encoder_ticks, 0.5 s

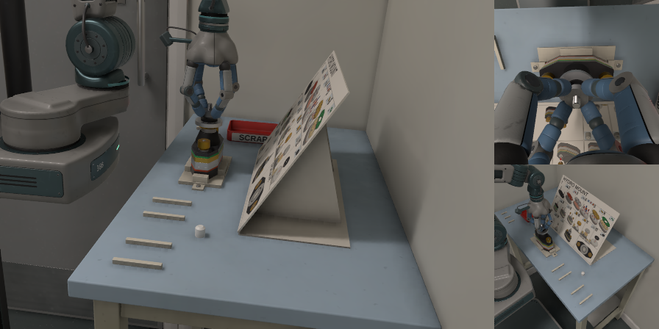R joints -65 69 -15 135 0 60 -45, 364 131 145, 0 0 -100, 76 65 0, 25, tips 0 -22 157, 22 0 157, 0 22 157, -22 0 157. Torso joints 593. Base. Camera 476 -888 430, -2 93 -37, 100 5 7
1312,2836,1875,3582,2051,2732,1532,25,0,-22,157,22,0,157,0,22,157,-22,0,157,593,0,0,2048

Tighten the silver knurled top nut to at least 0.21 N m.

1278,2873,1899,3559,2056,2735,2212,10,0,-14,153,6,0,150,0,6,149,-7,0,150,593,0,0,2048
